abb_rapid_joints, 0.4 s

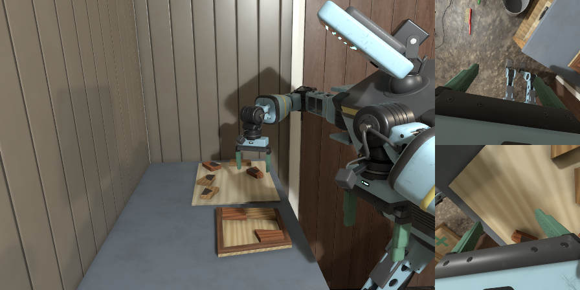R joints 115 101 -92 127 -91 86 -23, 320 -474 89, 0 1 -100, 76 -65 -1, 106. L joints 103 49 -55 130 99 -115 81, 374 217 204, 0 0 -100, 0 -100 0, 110. Torso joints 406. Base. Camera 784 650 545, -26 -92 -28, -96 29 -4
T_ROB_R: MoveAbsJ [114.6,100.6,-92.1,126.6,-91.3,86.2,-23.4], vmax, fine, tool0;
T_ROB_R: g_MoveTo 105.6;
T_ROB_L: MoveAbsJ [103.1,48.7,-54.6,129.9,99.5,-114.6,80.6], vmax, fine, tool0;
T_ROB_L: g_MoveTo 110.0;
Set_torso [405.7];
Set_base [0.0,0.0,0.0];

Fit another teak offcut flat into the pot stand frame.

T_ROB_R: MoveAbsJ [118.0,111.2,-96.5,118.2,-92.7,85.9,-12.8], vmax, fine, tool0;
T_ROB_L: MoveAbsJ [102.6,48.8,-54.9,129.9,99.0,-114.4,80.4], vmax, fine, tool0;
Set_torso [408.0];
Set_base [-0.1,-0.2,0.0];
